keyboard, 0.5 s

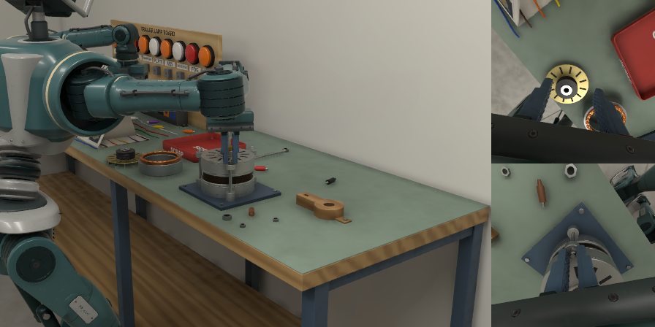R -38 444 1495, 0 100 0, -99 0 -13, 12. L -354 394 1927, 1 100 1, 99 -1 -16, 56. Base. Camera 1412, 0 29 96, 100 0 0

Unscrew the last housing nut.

R> d1 q31 z10
